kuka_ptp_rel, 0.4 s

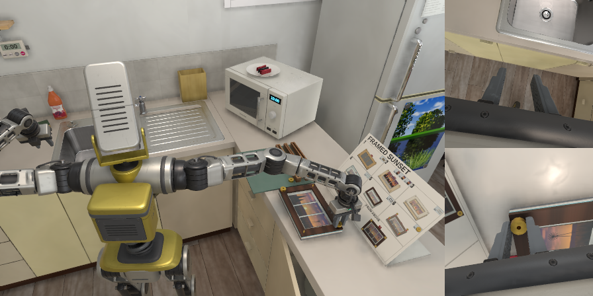R joints 75 65 108 48 -88 -83 -129, 55 -769 50, 0 0 -100, -25 97 0, 24. L joints 64 117 -39 133 99 -79 39, 306 423 285, 47 13 -87, 26 -96 0, 40. Torso joints 477. Base. Camera -698 -303 1007, 80 -1 -60, -2 -100 -1

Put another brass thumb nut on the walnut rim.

R: PTP_REL {A1 -0.91, A2 -0.13, A3 -0.09, A4 0.24, A5 0.95, A6 -0.42, A7 50.94}
R: GRIP(17.8)
